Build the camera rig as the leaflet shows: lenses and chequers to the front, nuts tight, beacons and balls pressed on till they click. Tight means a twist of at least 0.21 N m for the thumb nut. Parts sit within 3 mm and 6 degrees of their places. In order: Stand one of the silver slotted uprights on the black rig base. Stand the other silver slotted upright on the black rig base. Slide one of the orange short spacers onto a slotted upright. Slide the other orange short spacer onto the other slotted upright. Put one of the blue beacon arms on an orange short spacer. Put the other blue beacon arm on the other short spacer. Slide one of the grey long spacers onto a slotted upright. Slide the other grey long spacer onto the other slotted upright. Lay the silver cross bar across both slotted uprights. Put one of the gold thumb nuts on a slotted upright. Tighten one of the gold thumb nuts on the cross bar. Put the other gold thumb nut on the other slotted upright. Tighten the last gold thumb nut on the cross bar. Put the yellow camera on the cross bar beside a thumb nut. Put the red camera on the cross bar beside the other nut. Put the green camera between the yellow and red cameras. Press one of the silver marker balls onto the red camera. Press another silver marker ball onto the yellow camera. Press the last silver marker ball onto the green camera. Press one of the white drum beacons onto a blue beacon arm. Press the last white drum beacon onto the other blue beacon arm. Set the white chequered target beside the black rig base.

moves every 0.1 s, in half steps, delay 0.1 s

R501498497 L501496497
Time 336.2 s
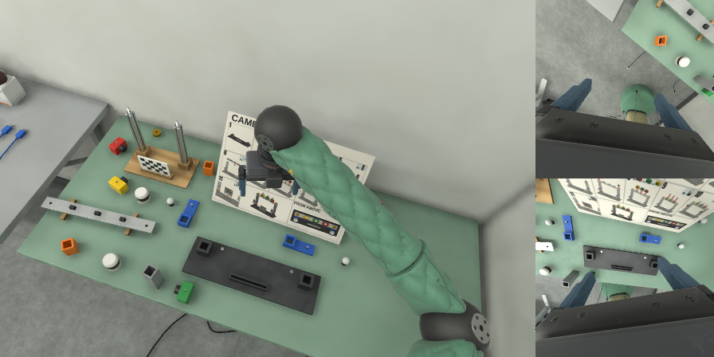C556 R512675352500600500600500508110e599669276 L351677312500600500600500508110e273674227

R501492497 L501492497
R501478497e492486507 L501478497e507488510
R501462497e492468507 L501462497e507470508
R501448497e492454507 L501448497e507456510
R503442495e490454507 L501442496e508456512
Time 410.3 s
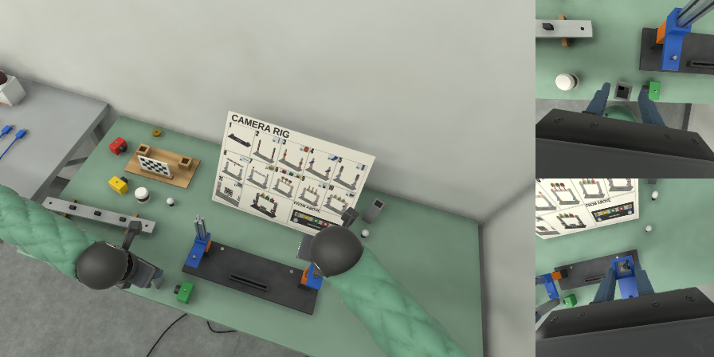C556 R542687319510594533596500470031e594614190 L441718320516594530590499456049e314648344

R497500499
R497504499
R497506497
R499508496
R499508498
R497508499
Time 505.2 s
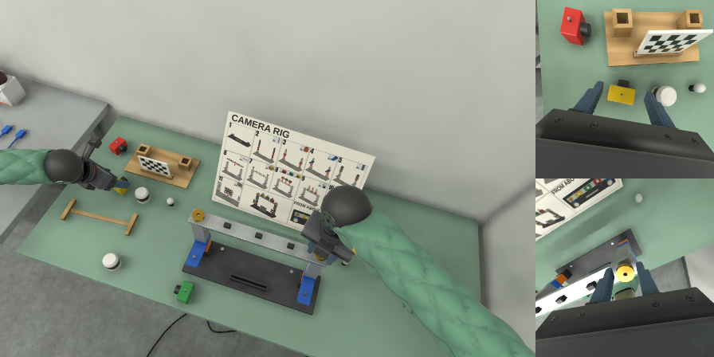C556 R542689320499600500590500455040e602615213 L400733394527587542584500446072e265659339

R497498499500404500500e502502485
R497500499499436498500
hold
hold
R497500499500500500479
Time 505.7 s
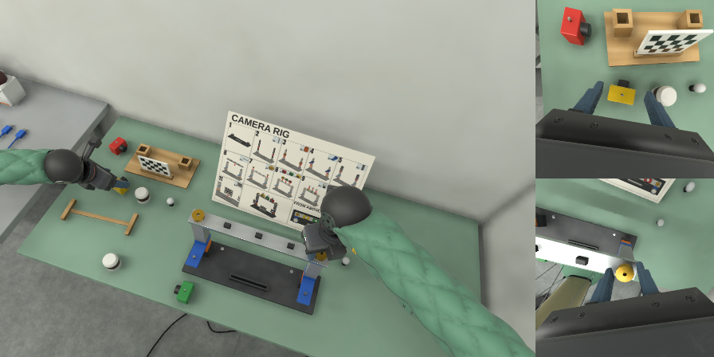C556 R542689320500600500598500520040e602615213 L399733394527587542584500446072e265660339

hold
hold
hold
hold
hold
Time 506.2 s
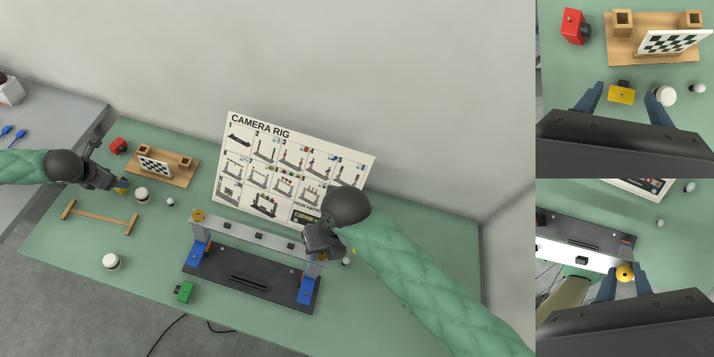C556 R542689320500600500598500520029e602615213 L400733394527587542584500446072e265660339

R496498499500508500500
R496498499500542500500
R497498499500580500500
R497498499500598500500e503504482
R497498499500602500500
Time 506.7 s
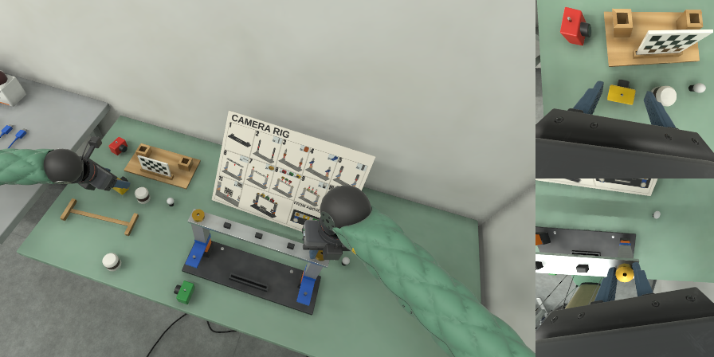C556 R542689320500600500600500491028e602616213 L400733394527587542584500446072e265660339

R496498499500606500500
R496498499500608500500e503504482
R495498497501610502500
R495498497501612502500
R496498499500610500500e503502482
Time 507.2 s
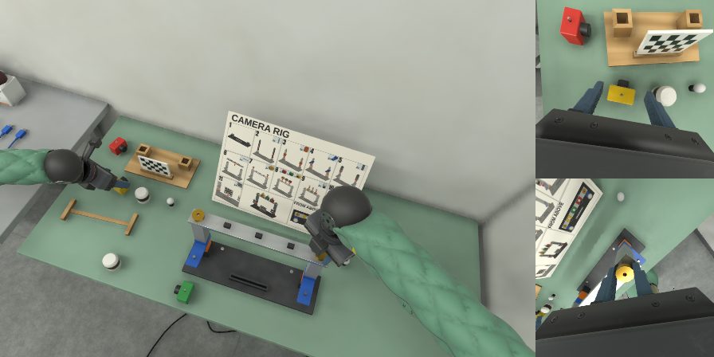C556 R543689320500600500551500414028e602615213 L400733394527587542584500446072e265660339

R496498499500610500500
R496498499500610500500
R496500499500614500500e502506487
R496500499500616500500
R496498499500614500500e502500485
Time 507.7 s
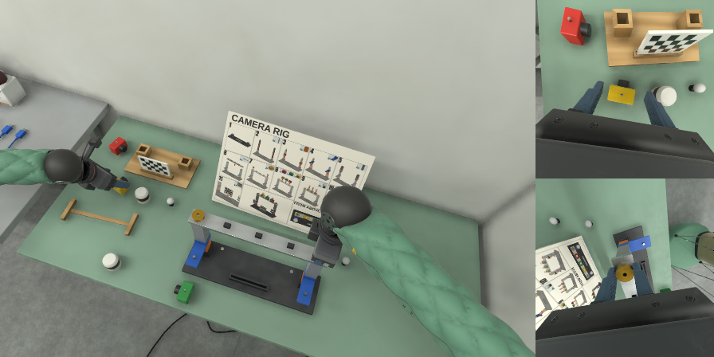C556 R543689320500600500455500411028e602616213 L400733394527587542584500446072e265659338

R496498499500616500500
R496498499500614500500
R496498499500614500500e503504482
R496498499500614500500
R496498499500612500500
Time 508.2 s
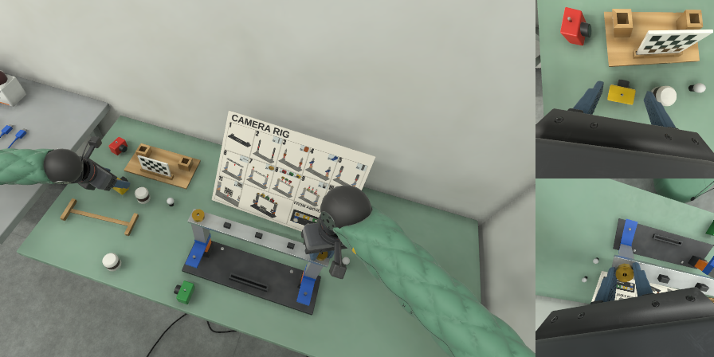C556 R542689320500600500400500493028e602615213 L400733394527587542584500446072e265659338

R496498499502612499500e500504487
R497498499502610499500
R497498499500610500500
R497498499501608502500e500508485
R498498501500606500500
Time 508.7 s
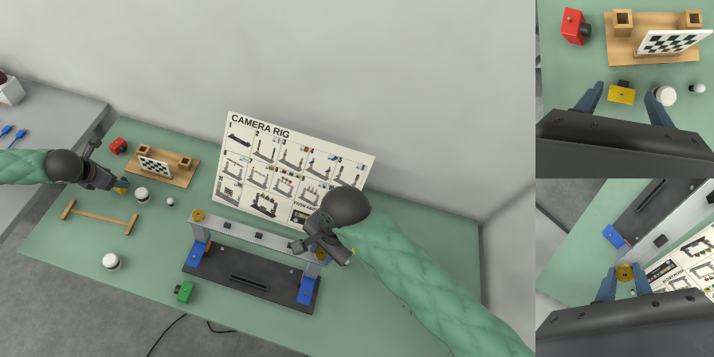C556 R542689320500600500440500580028e602616214 L399733394527587542584500446072e265659338

R498498501500606500500e502502485
R497498499500606500500
R497498499502604499500
R496498499500598500500e502504485
R496498499500562500500
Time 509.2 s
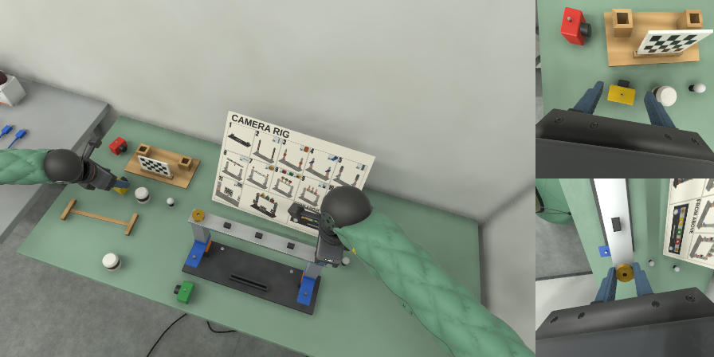C556 R542689320500600500521500598028e602616213 L400733394527587542584500446072e265659339

hold
R497498499500504500500
hold
hold
R497498499500500500514
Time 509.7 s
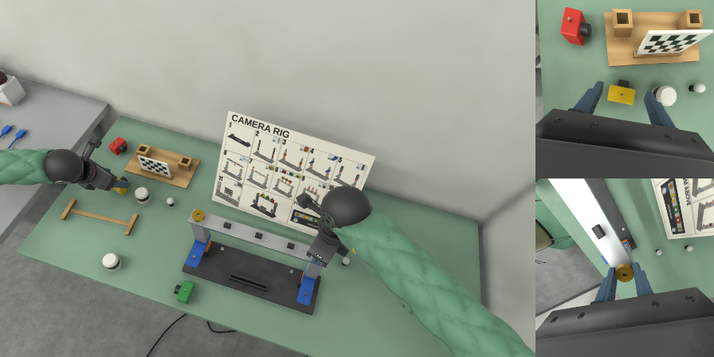C556 R542689320500600500555500583028e602615213 L400733394527587542584500446072e265659339

R497498499500500500511
hold
hold
R497500499500494500500
R497500499500458500500
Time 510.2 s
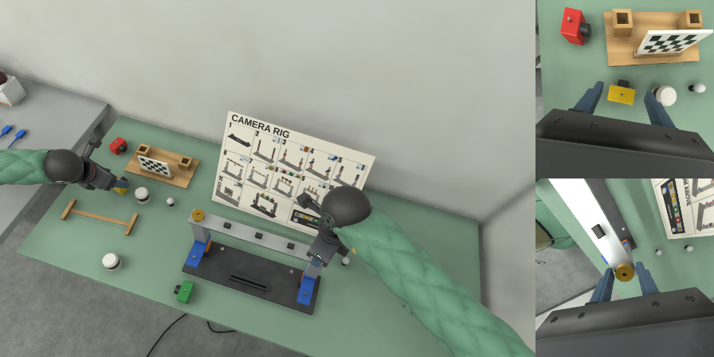C556 R542689320500600500555500583039e602615213 L400733394527587542584500446072e265659339

R497498499500420500500
R496498499502398499500e500502487
R496500499502396499500
R497500499500392500500
R497500499500392500500e500504487
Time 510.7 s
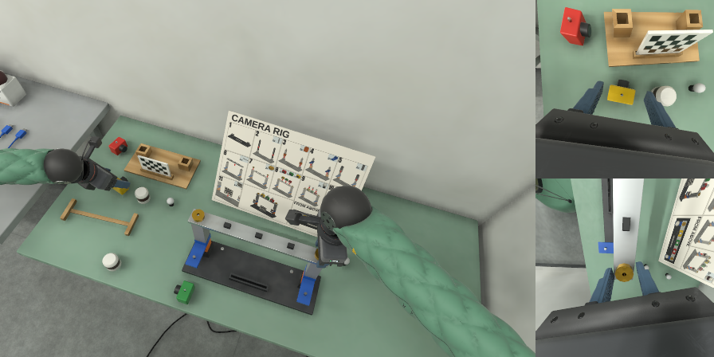C556 R542689320500600500493500600039e602615213 L400733394527587542584500446072e265659339

R497498499500392500500
R497498499502390499500
R497498499502388499500e501504483
R497500499500386500500
R496498499500384500500
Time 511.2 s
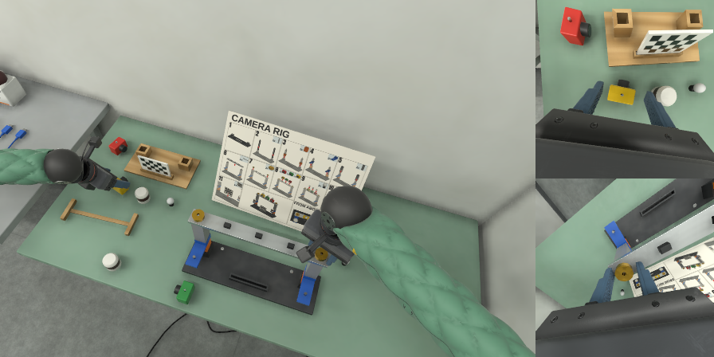C556 R542689320500600500413500550039e602615213 L400733394527587542584500446072e265659339

R497500499500384500500e502504485
R497498499502386499500
R497498499502388499500
R497500499500386500500e501506489
R497500499500384500500
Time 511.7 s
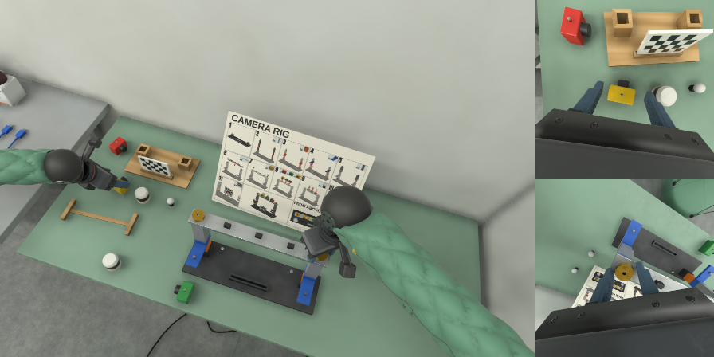C556 R542689320500600500408500461039e602616213 L400733394527587542584500446072e265660339

R496498499500386500500
R497500497500388500500e500504487
R497498499502392499500
R497498499502390499500
R497500499500392500500e500506487
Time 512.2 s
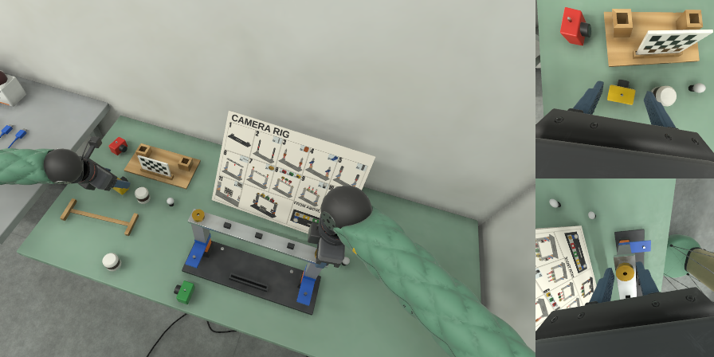C556 R542689320500600500484500401039e602615213 L400733394527587542584500446072e265659339

R497498499500394500500
R496498499500394500500
R497498499500402500500e502502485
R497500499499438498500
hold
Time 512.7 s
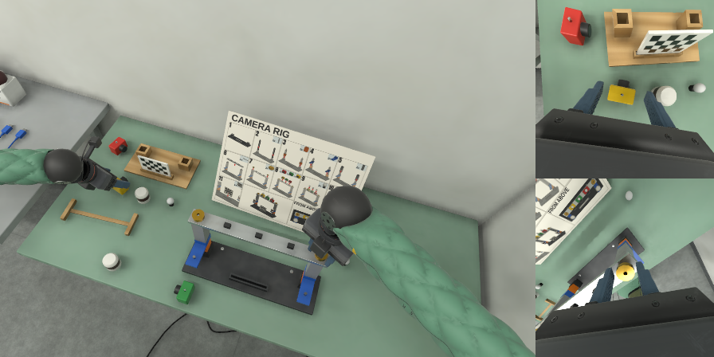C556 R542689320499600500577500436039e602616213 L400733394527587542584500446072e265659339

R496500499500496500500
R497500499500500500479
hold
hold
hold
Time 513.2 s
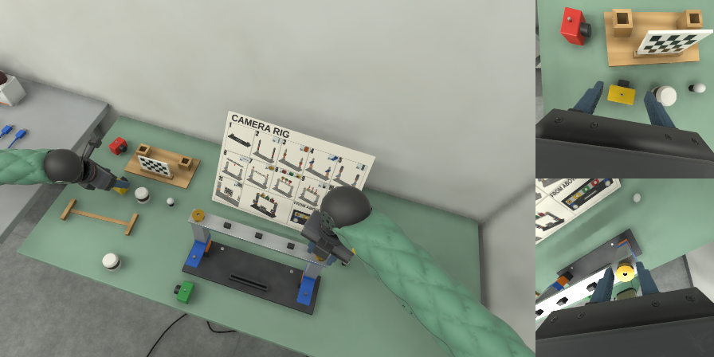C556 R542689320500600500583500445039e602615213 L400733394527587542584500446072e265660339

hold
hold
R497498499500506500500
R497498499500542500500
R496498499500580500500
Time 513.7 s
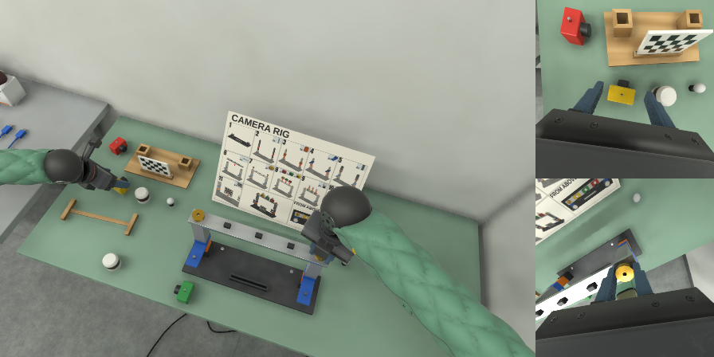C556 R542689320500600500582500443028e602615213 L400733394527587542584500446072e265660339

R496498499500600500500e503504482
R497498499500606500500
R497498499500606500500
R496498499500606500500e502500485
R496498499500608500500
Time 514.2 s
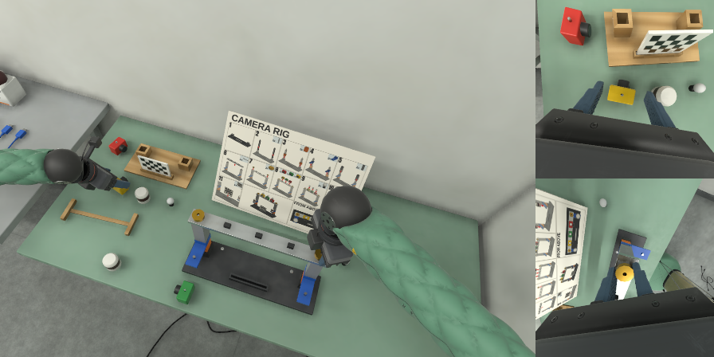C556 R542689320500600500513500401028e602616213 L400733394527587542584500446072e265660339

R496498499500612500500
R497498499500612500500
R497498499500612500500e503504482
R496498499500614500500
R496498499500616500500
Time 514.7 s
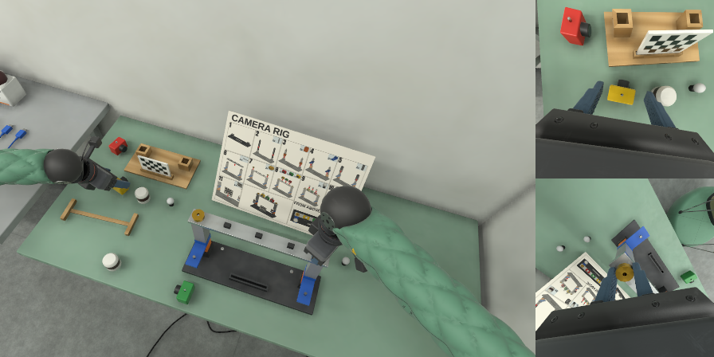C556 R542689320500600500432500427028e602616213 L400733394527587542584500446072e265660339

R496498499500614500500e503504482
R497498499501616502500
R496498499501612502500e500502487
R496498499500612500500
R496498499500614500500
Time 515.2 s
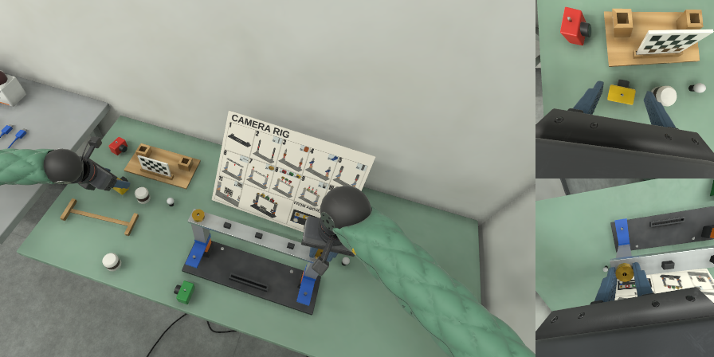C556 R542689320500600500405500530028e602615213 L399733394527587542584500446072e265659338

R497500499501612502500e500506485
R497498499500612500500
R496498499500610500500
R496498499500608500500e502506485
R497498499500604500500
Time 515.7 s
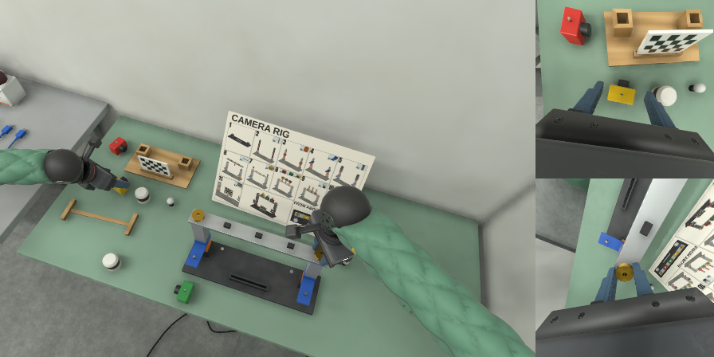C556 R542689320500600500475500597028e602616214 L399733394527587542584500446072e265659339

R497498499500606500500
R497498499500598500500e500504487
R496498499500562500500
hold
hold
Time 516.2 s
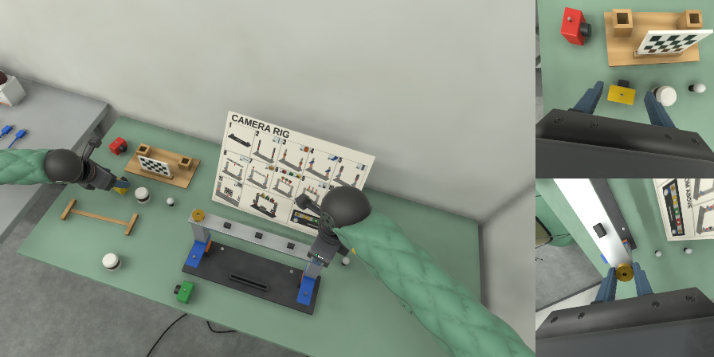C556 R542689320500600500554500584028e602615214 L399733394527587542584500446072e265659338

hold
R497498499500500500514
R497498499500500500511
hold
hold
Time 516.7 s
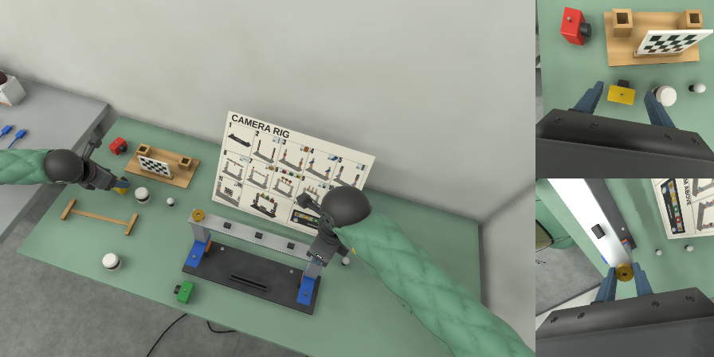C556 R542689320500600500555500583035e602615214 L400733394527587542584500446072e265659338

R497500499500478500500
R497500499500438500500
R497500499500408500500e502506485
R497500499502396499500
R496498499502392499500e501500483
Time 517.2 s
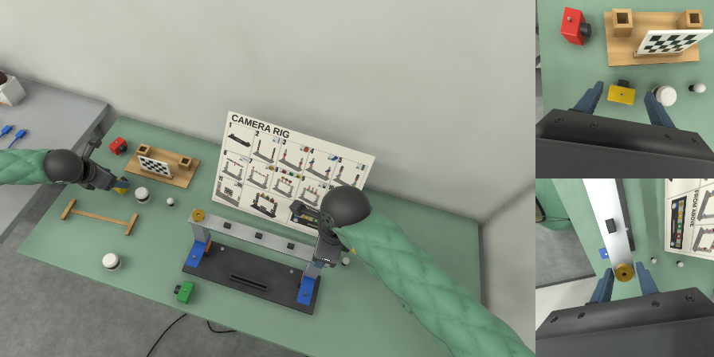C556 R542689320500600500522500598039e602616214 L400733394527587542584500446072e265659339

R495498497500394500500
R497498499500390500500
R497500499500392500500e503506482
R497500499500390500500
R498498501500388500500
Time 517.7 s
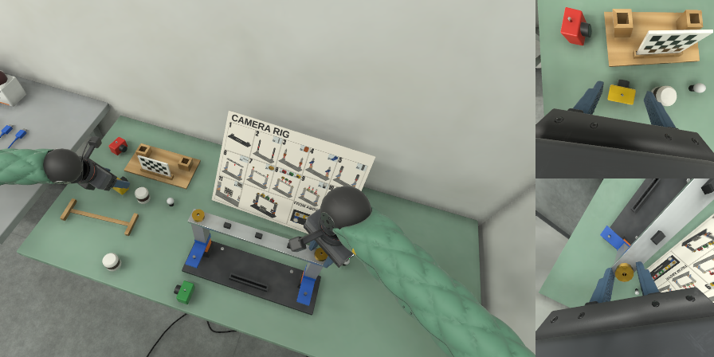C556 R542690320500600500432500573039e602616213 L399733394527587542584500446072e265660339

R497498499500386500500e503504482
R497498499502386499500
R496498499502384499500
R497500499500386500500e502504485
R497500499500384500500
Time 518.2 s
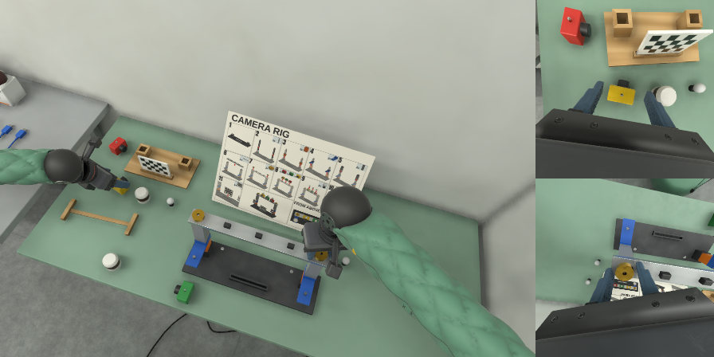C556 R542689320500600500402500481039e602616213 L400733394527587542584500446072e265659339

R497498499500386500500
R497498499500386500500e502502485
R497500499500390500500
R496500499500390500500
R496500499500392500500e502506487
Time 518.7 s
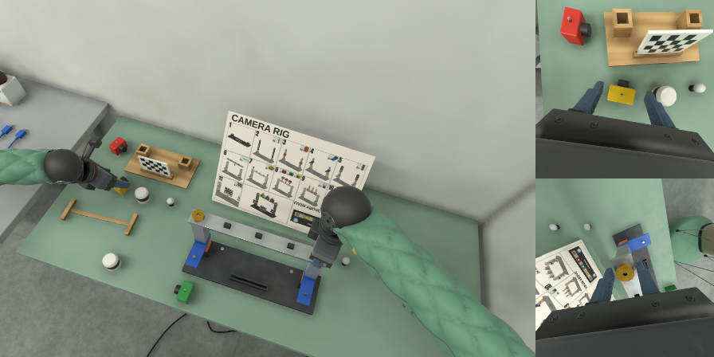C556 R542689320500600500466500406039e602615213 L400733394527587542584500446072e265660339

R497498499502394499500
R497498499502394499500
R497500499500396500500e502502485
R497498499500394500500
R497498499500416500500
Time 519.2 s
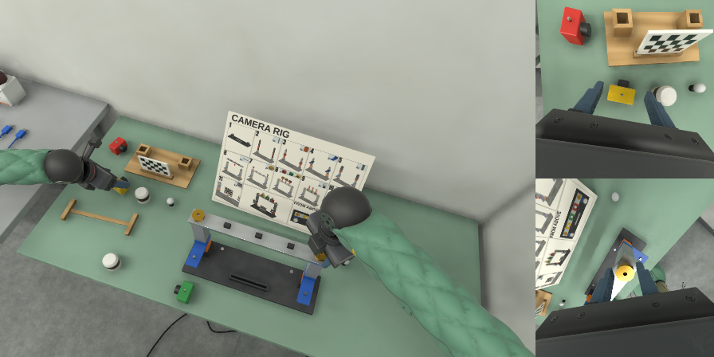C556 R542690320500600500548500413039e602616213 L400733394527587542584500446072e265659339

R497500499500456500500
R497500499
hold
R497498499499500498479
R497498499
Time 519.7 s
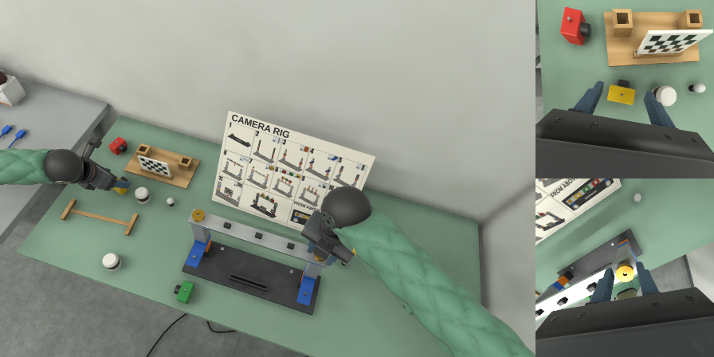C556 R542689320499600500583501445039e602616213 L400733394527587542584500446072e265659339

hold
hold
hold
hold
R496500499500524500500
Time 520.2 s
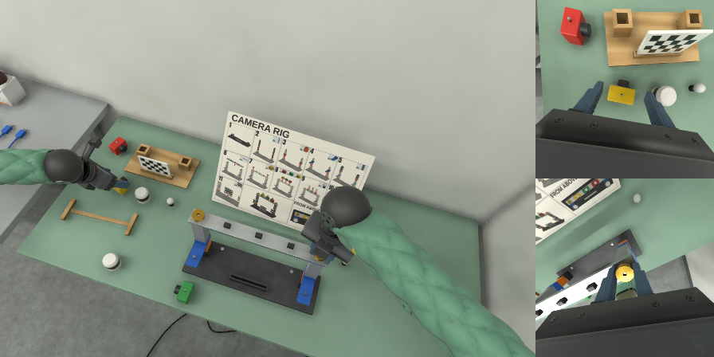C556 R542689320500600500583500445028e602616213 L400733394527587542584500446072e265659339

R496500499500562500500e503502482
R496500499500592500500
R496500499500604500500
R496500499500606500500e503504482
R496500499500606500500
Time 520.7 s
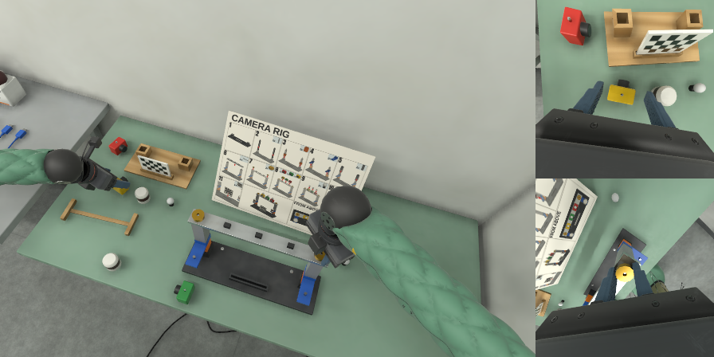C556 R543689320500600500541500409028e602616213 L400733394527587542584500446072e265659339

R496500499500610500500e503502482
R496500499500610500500
R496500499500612500500
R496500499500610500500e503504482
R496500499500614500500
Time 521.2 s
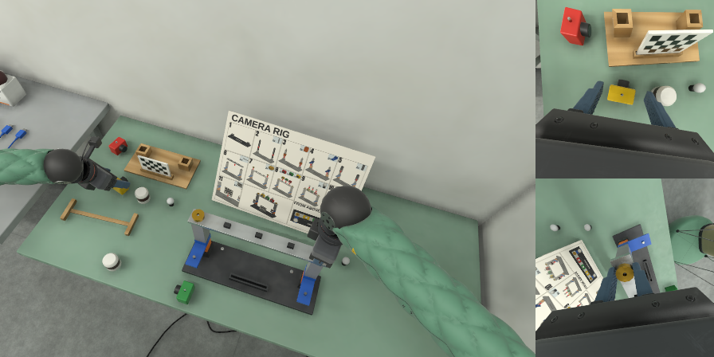C556 R543689320500600500448500415028e602616213 L400733394527587542584500446072e265659339

R496500499500614500500
R496500499500616500500e503504482
R496500499502614499500
R496500499502614499500
R496500499501616502500e500504487
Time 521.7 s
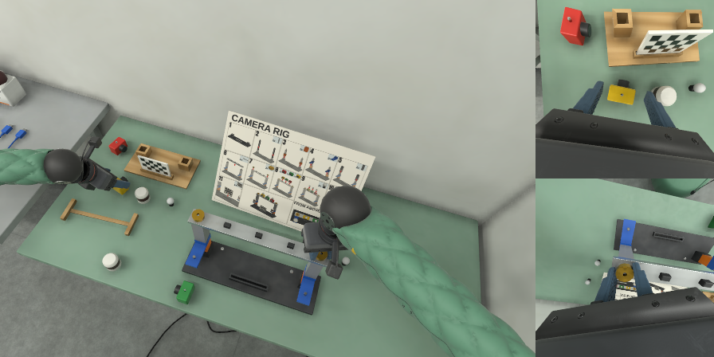C556 R542689320500600500401500490028e602615214 L400733394527587542584500446072e265659339

R496500501501612502500
R498500501500610500500
R497500499500608500500e502508480
R497500499502610499500
R497500499502610499500
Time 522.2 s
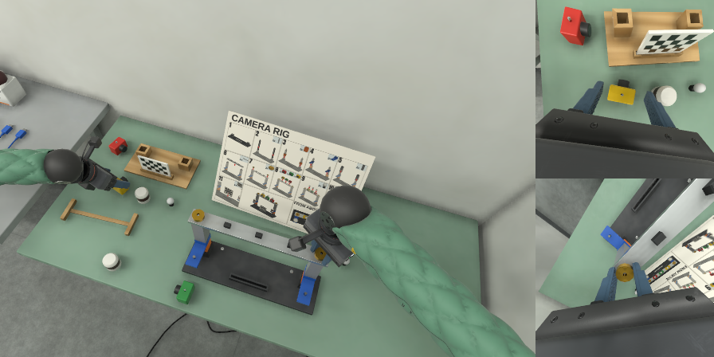C556 R542689320500600500447500585028e602615214 L399733394527587542584500446072e265659339

R498500501500608500500e502504487
R498500501500604500500
R497500499500604500500
R497500499500582500500e502504480
R497500499500544500500
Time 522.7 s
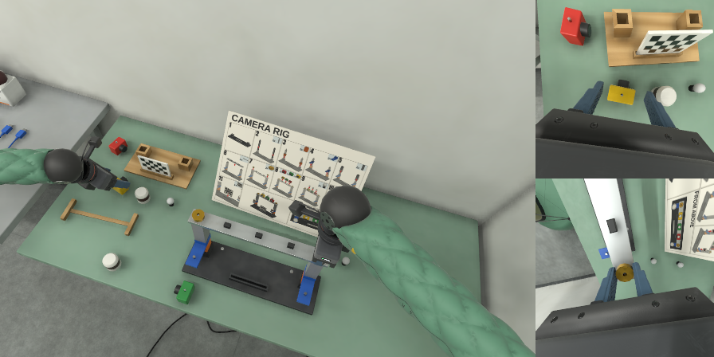C556 R542690320500600500538500592028e602616214 L400733394527587542584500446072e265659339

hold
hold
hold
R497500499500500500515
R497500499500500500511
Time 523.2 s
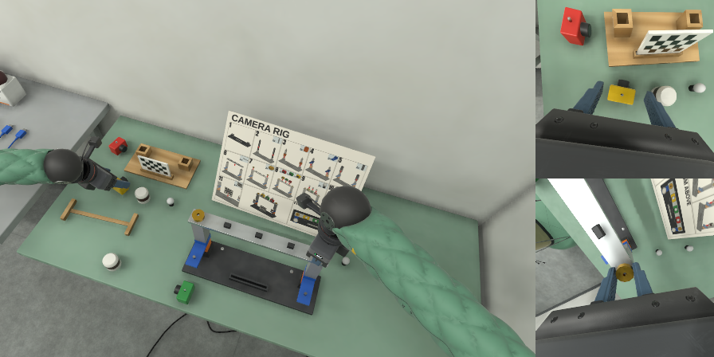C556 R542690320500600500555500583028e602615214 L400733394527587542584500446072e265659339

hold
hold
hold
hold
R496498499500478500500
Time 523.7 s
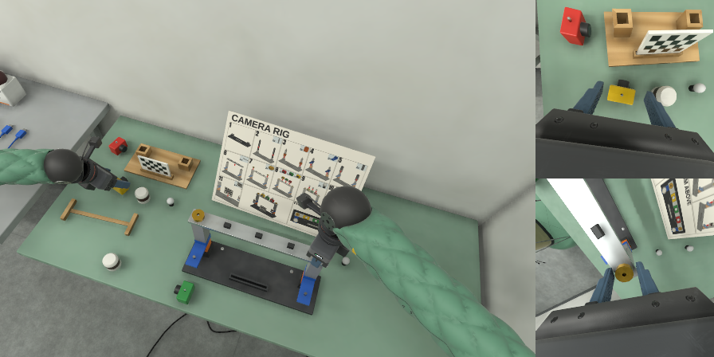C556 R542690320500600500556500583039e602615213 L400733394527587542584500446072e265659339

R496498499500438500500
R497498499500406500500e503504482
R497498499502396499500
R497498499502394499500
R497500499500392500500e502502485
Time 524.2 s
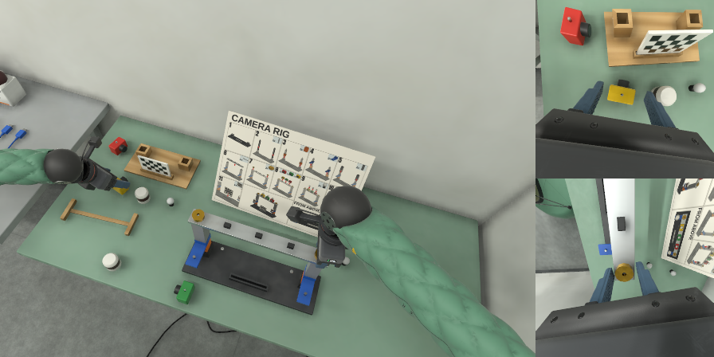C556 R542689320500600500503500600039e602615213 L400733394527587542584500446072e265659339

R497500499500392500500
R496498499500392500500
R497500499500388500500e501504489
R497500499502388499500
R497498499502388499500
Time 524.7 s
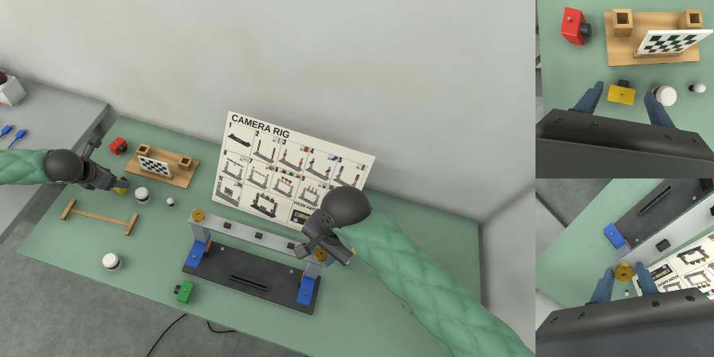C556 R542690320500600500418500557039e602616214 L400733394527587542584500446072e265659339

R497500497500388500500e500506487
R497498499500388500500
R497498499500384500500
R497500499500386500500e502504485
R497500499502388499500
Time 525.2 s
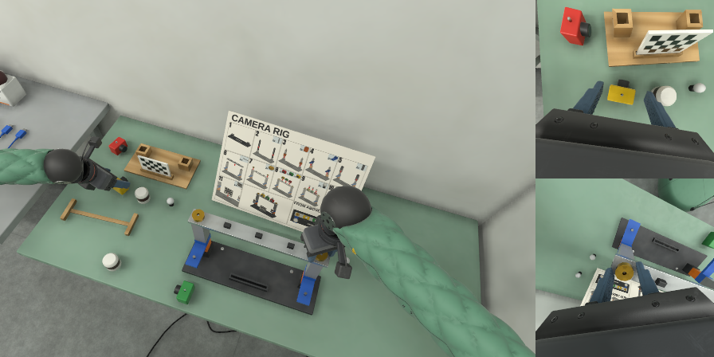C556 R542689320500600500405500470039e602616213 L400733394527587542584500446072e265659339

R496498499502388499500
R496498499500388500500e501504489
R497500499500390500500
R498498501500390500500
R497500499500392500500e500504487
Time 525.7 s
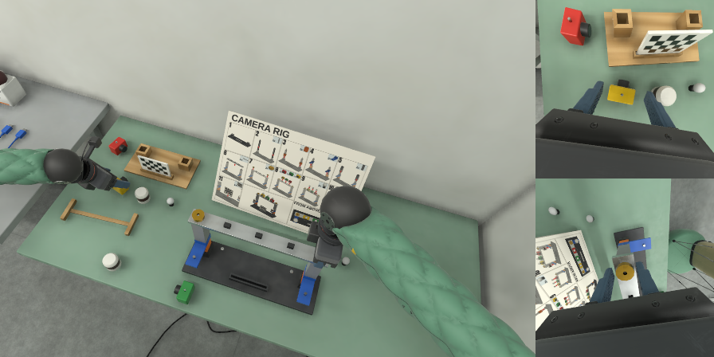C556 R542689320500600500484500401039e602616213 L400733394527587542584500446072e265659339

R497498499500394500500
R497498499500394500500
R497498499500396500500e503502482
R497500499500420500500
R496498499502456499500
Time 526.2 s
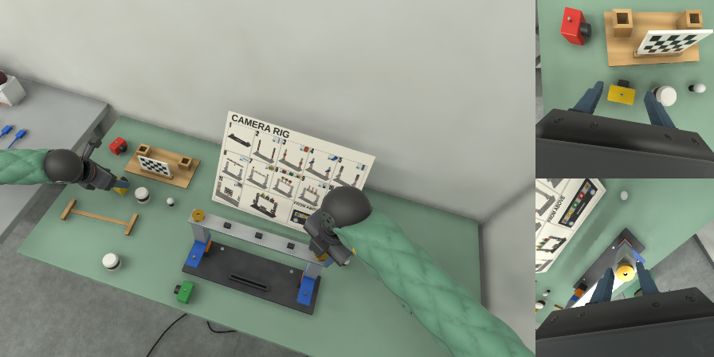C556 R542690320499600500571500430039e602616213 L400733394527587542584500446072e265659339

hold
hold
R497500499500502500479
hold
hold
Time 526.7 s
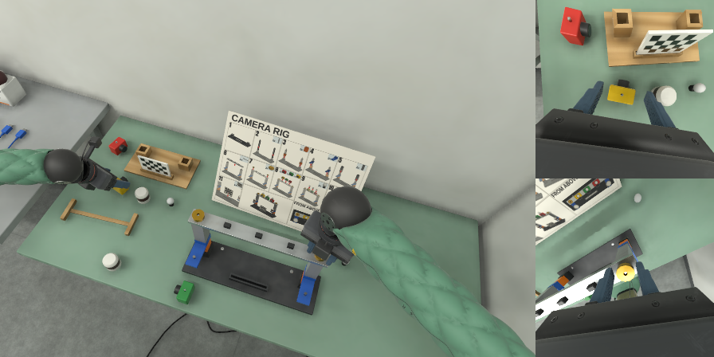C556 R542689320500600501583501445039e602616213 L400733394527587542584500446072e265659339

hold
hold
hold
R497500499499522498500
R497500499499564498500
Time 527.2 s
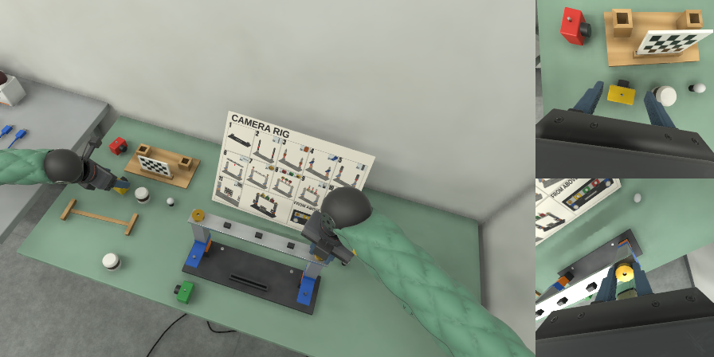C556 R542690320499600501583501444028e602616213 L400733394527587542584500446072e265659339

R497500499498596501500e501504489
R497500499498608501500
R497500499500608500500e499500490
R497500499500612500500
R497500499500612500500
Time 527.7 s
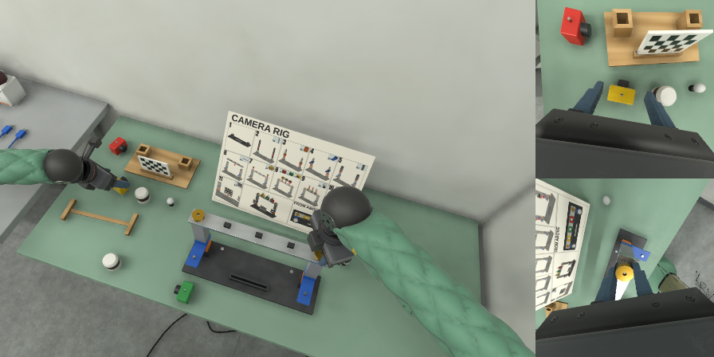C556 R542690320500600500530500405028e602615213 L400733394527587542584500446072e265659339

R497500499500614500500e502502485
R496500499500614500500
R496500499500612500500
R497500499500616500500
R497500499501614502500e501502483
